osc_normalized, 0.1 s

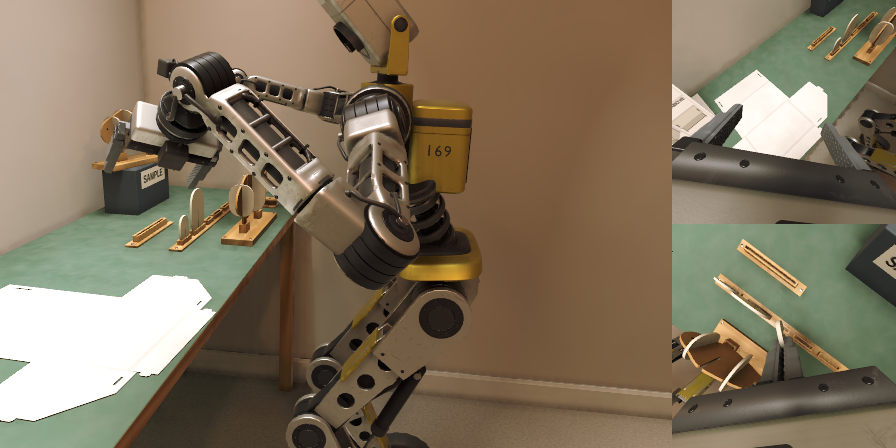R 505 -304 186, 22 25 -94, 76 -66 1, 4. L 363 369 276, 57 -50 -65, -79 -55 -27, 110. Base. Camera -3 1155 443, 11 -95 -28, -99 -13 4

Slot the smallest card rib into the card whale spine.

[-0.054, -0.021, 0.029, 0.001, -0.004, -0.114, 1.00, 0.000, 0.000, 0.000, 0.000, 0.000, 0.000, -1.00, 0.000, 0.000, 0.000]
